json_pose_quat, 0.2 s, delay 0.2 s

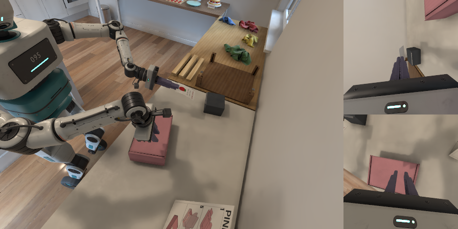R 664 -130 157, 18 24 -95, 7 -97 -24, 24. L 706 179 180, 98 -4 -20, -20 1 -98, 0. Base. Camera 747 -482 740, -5 64 -77, 98 16 8
{"right": {"position": [0.664, -0.130, 0.157], "rotation": [0.121, -0.988, -0.021, -0.096], "gripper": 0.024}, "left": {"position": [0.706, 0.179, 0.180], "rotation": [0.437, -0.535, 0.560, -0.457], "gripper": 0.000}, "base": [0.000, 0.000, 0.000]}

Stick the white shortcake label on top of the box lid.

{"right": {"position": [0.686, -0.159, 0.174], "rotation": [0.003, -0.993, -0.013, -0.121]}, "left": {"position": [0.656, 0.076, 0.176], "rotation": [0.446, -0.542, 0.551, -0.452]}}
